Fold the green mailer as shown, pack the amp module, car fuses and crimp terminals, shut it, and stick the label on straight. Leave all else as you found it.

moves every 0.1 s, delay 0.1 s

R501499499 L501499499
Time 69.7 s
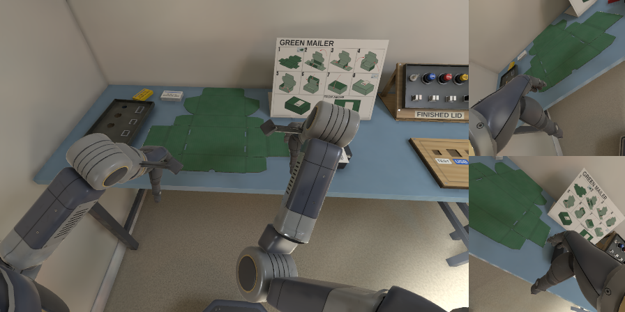C549 R541613347500600500507500600096t515488623i521606624m504606625r487607622l472604602e516615273 L455617330500600500493500400096t515512623i521394624m504394625r487393622l472396602e397608269

R501497499 L501497499
R501492499e500492500 L501492499e500492500
R501485499e501485499 L501485499e500484499
R501479498e500480500 L501478499e500479500
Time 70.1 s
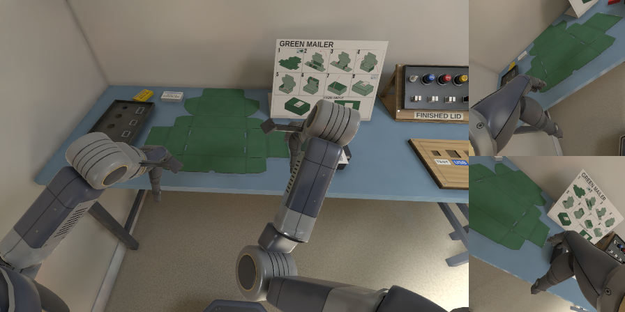C549 R541612347500600500507500600096t515488623i521606624m504606625r487607622l472604602e516616273 L455617330500600500493500400096t515512623i521394624m504394625r487393622l472396602e397609269

R501474498e499477503 L501473499e500477504
R501475499e499476503 L501474499e500477504
R501477500e500478502 L501477499e500478502
R500479499e500479500 L501480499e500480500
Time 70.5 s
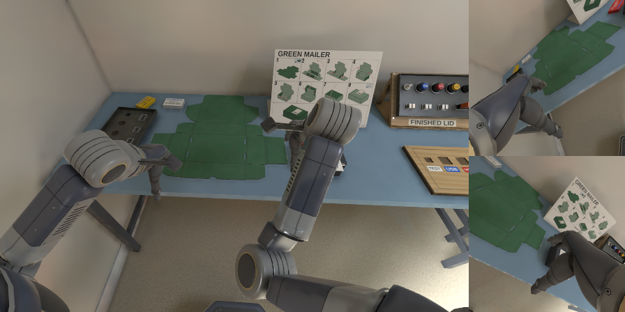C549 R541611347500600500507500600096t515488623i521606624m504606625r487607622l472604602e516615274 L455615330500600500493500400096t515512623i521394624m504394625r487393622l472396602e397609271

R500479499e500479500 L501479499e500480500
R501479499e500479500 L501479498e500480500
R501479499e500479501 L501479498e500479500
R501480499e500480500 L501479499e500480500
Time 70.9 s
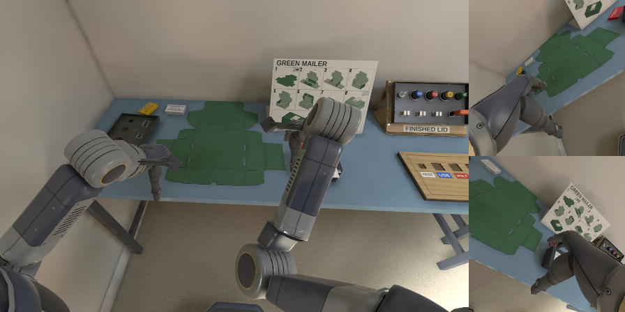C549 R541611347500600500507500600096t515488623i521606624m504606625r487607622l472604602e516615274 L455615330500600500493500400096t515512623i521394624m504394625r487393622l472396602e397609271

R501482499e501481499 L501481499e500481499
R501487499e502484496 L501487499e501484495
R501494499 L501494499
hold
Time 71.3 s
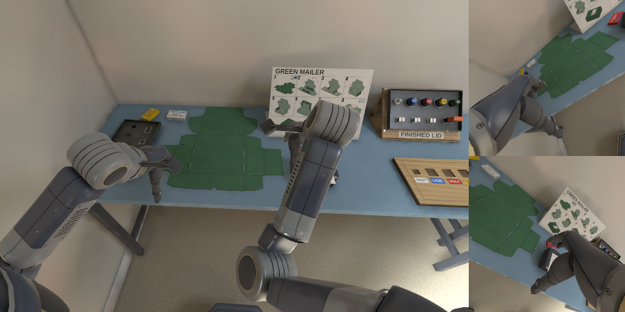C549 R541613347500600500507500600096t515488623i521606624m504606625r487607622l472604602e516615273 L455617330500600500493500400096t515512623i521394624m504394625r487393622l472396602e397609270

hold
R501498499
hold
hold
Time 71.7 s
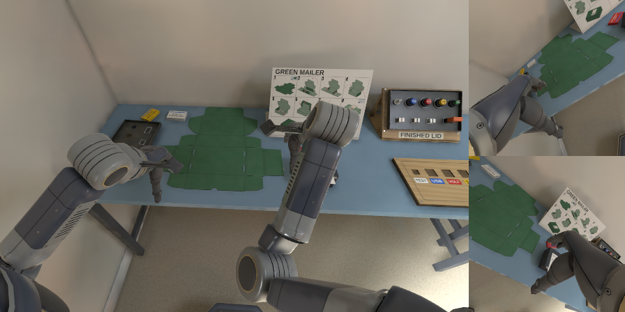C549 R541613347500600500507500600096t515488623i521606624m504606625r487607622l472604602e516615273 L455617330500600500493500400096t515512623i521394624m504394625r487393622l472396602e397608269

L501498501501500500500
L502497509502500499500e505503504
L503495520503499498500e511506510
L504494530505498498500e517509514
L505495538506498497500e523512516
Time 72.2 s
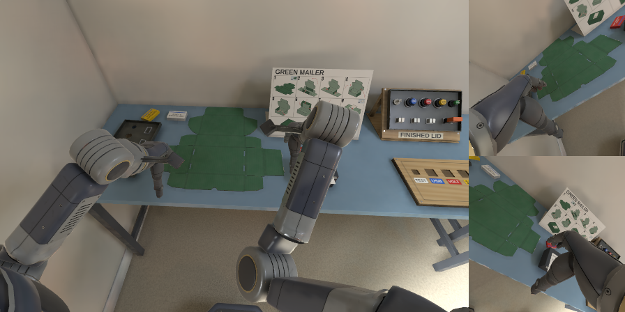C549 R541613347500600500507500600096t515488623i521606624m504606625r487607622l472604602e516615273 L456616335502600502494502400096t515512623i521394624m504394625r487393622l472396602e399610271

L505497543505498497500e528514517
L504503545504497497500e533515516
L504512543502497498500e537517513
L504522539500497499500e539517510
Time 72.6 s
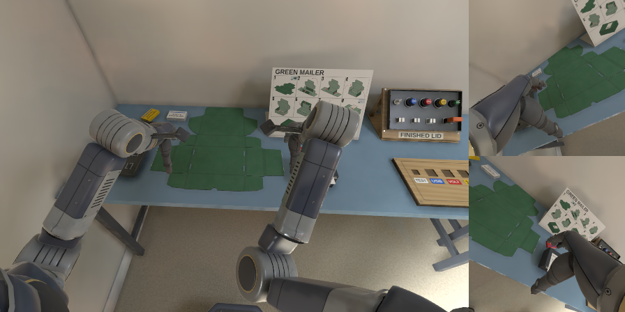C549 R541613347500600500507500600096t515488623i521606624m504606625r487607622l472604602e516615273 L458616354506599509498509400096t515512623i521394624m504394625r487393622l472396602e411615278

L504533533497498500500e539516506
L505542525495499501500e538515501
L506548516493500503500e535514498
L506549507492500504500e530511496
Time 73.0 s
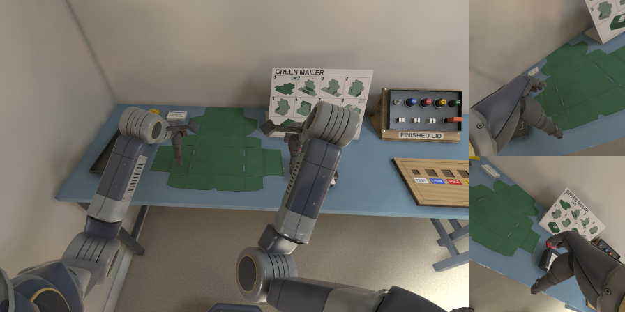C549 R541613347500600500507500600096t515488623i521606624m504606625r487607622l472604602e516615272 L459630369507600504500504400096t515512623i521394624m504394625r487393622l472396602e428622281

L506546501493501504500e525509494
L506539497494502503500e519507493
L505528495495502502500e513505495
L502515496498501502500
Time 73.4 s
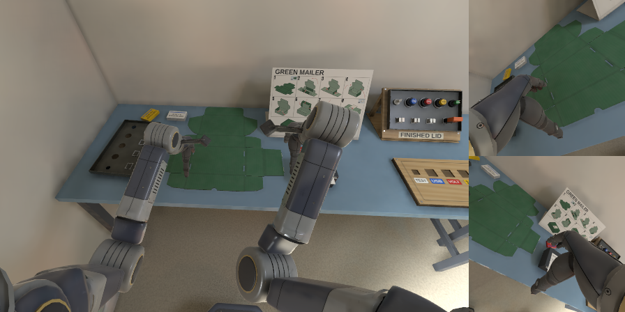C549 R541613347500600500507500600096t515488623i521606624m504606625r487607622l472604602e516615272 L462650370502600492499492400096t515512623i521394624m504394625r487393622l472396602e439626279

L501505498
hold
hold
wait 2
L501498498
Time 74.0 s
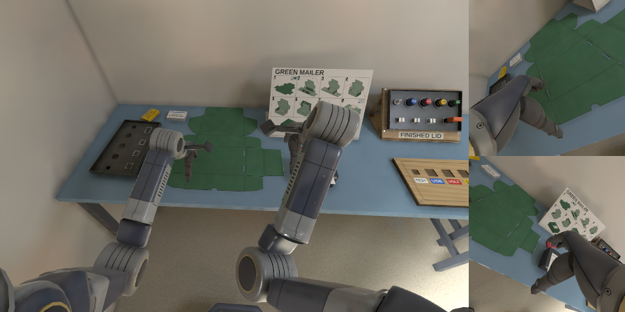C549 R541613347500600500507500600096t515488623i521606624m504606625r487607622l472604602e516615273 L462654369500599490498490401096t515512623i521394624m504394625r487393622l472396602e440627278

hold
hold
L500499499
B501503499
B505512496
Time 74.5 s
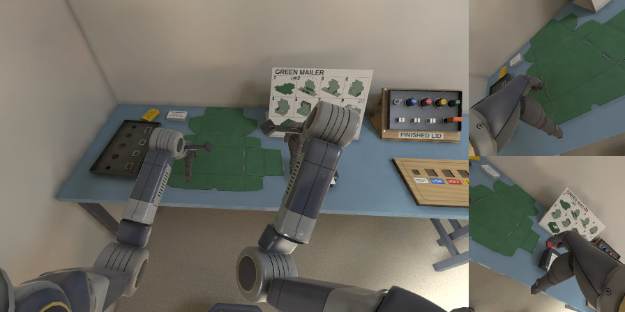C549 R541613347500600500507500600096t515488623i521606624m504606625r487607622l472604602e516615273 L462654369500599490498490401096t515512623i521394624m504394625r487393622l472396602e441627278

B511524492
B516535488
B520544485
B523550483
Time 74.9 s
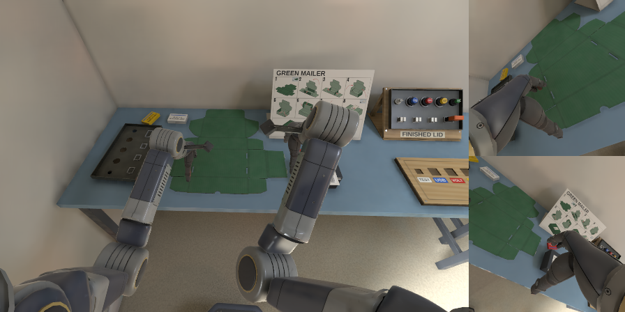C549 R540613348500600500507500600096t515488623i521606624m504606625r487607622l472604602e514615274 L461653370499600490498490401096t515512623i521394624m504394625r487393622l472396602e439627279

B526554482
B526556481
B526556481
B524552482
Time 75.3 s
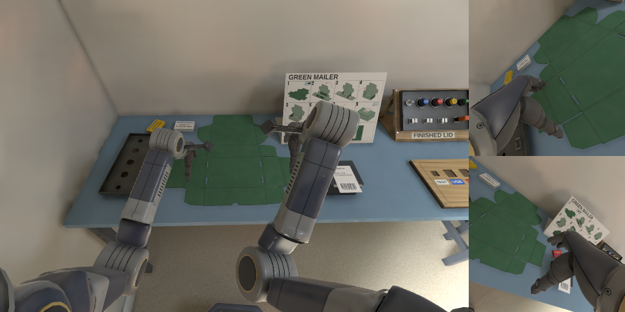C549 R541613347500600500507500600096t515488623i521606624m504606625r487607622l472604602e516615273 L462654369500599490498490401096t515512623i521394624m504394625r487393622l472396602e441627278

B521547484
B518539487
B514529490
B508518494
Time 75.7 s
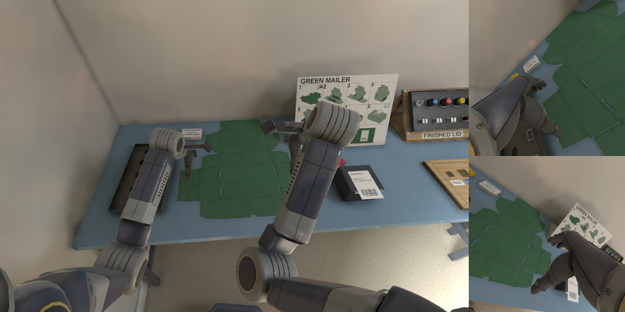C549 R541613347500600500507500600096t515488623i521606624m504606625r487607622l472604602e517615272 L463654369500599490498490401096t515512623i521394624m504394625r487393622l472396602e442627277

hold
hold
hold
hold
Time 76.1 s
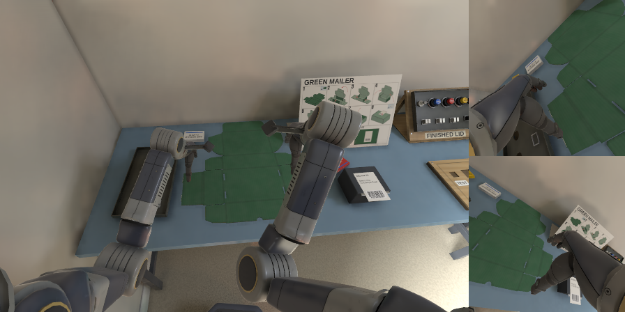C549 R542613346500600500507500600096t515488623i521606624m504606625r487607622l472604602e517615272 L463654368500599490498490401096t515512623i521394624m504394625r487393622l472396602e441627277

hold
hold
hold
L501498498500500500500
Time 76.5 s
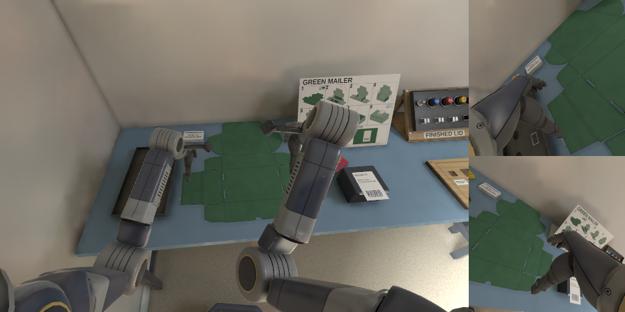C549 R541613347500600500507500600096t515488623i521606624m504606625r487607622l472604602e516615272 L462654369500599490498490401096t515512623i521394624m504394625r487393622l472396602e441627278

hold
hold
hold
R500499502
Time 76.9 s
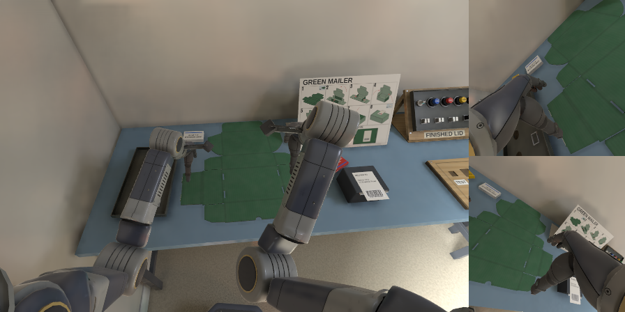C549 R541613347500600500507500600096t515488623i521606624m504606625r487607622l472604602e516615273 L462654369500599490498490401096t515512623i521394624m504394625r487393622l472396602e440627278

R501499507501498499500
R502499513502496498500e509501508
R502500520503495498500e516503511
R503502526503494498500e519502514
